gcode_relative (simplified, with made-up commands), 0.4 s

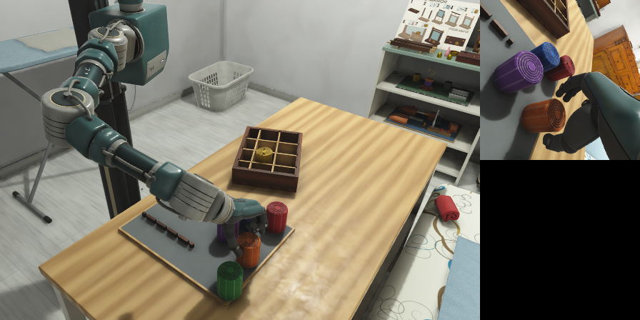R 562 -469 76, 33 -3 -94, 32 94 8, 63, tips 15 8 124, 24 86 125, 6 86 125, -10 40 66, -21 39 59. Base. Camera 688 -1043 689, -21 80 -56, 96 28 4

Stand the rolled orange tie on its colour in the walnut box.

G91 G1 X-0.5 Y0.2 Z-9.5 A0.0 B0.0 C0.0 S63.2
